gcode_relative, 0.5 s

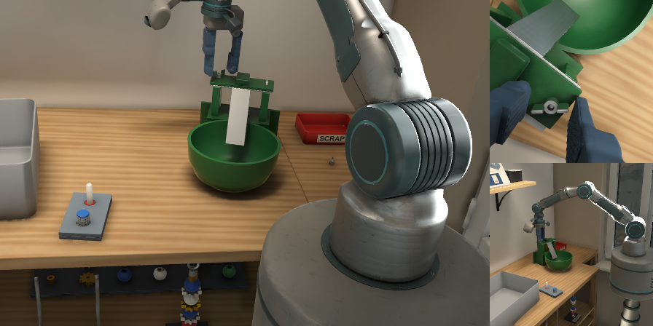R 620 366 211, 0 1 -100, -44 90 1, 40. Base. Camera -701 149 741, 86 8 -50, 14 -99 9

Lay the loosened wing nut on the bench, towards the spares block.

G91 G1 X0.2 Y-1.9 Z-4.6 A0.1 B-0.1 C4.4 S26.6
